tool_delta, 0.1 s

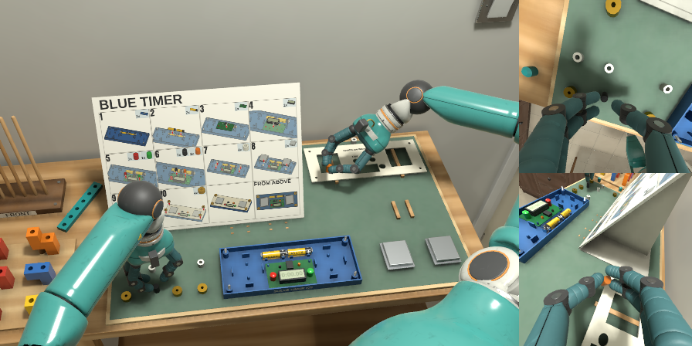R 168 900 835, -72 65 -22, -50 -27 83, 4, tips 0 -11 145, 12 8 145, -12 12 146. L -197 933 559, -3 100 -1, 92 3 39, 16, tips 0 17 145, 12 -16 147, -12 -16 147. Base. Camera 985, 1 74 67, 100 -1 0

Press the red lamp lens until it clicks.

R507453513506499485496t500502499m500497499 L500500500500500500501t500500500i500500500m500501500 B500500500
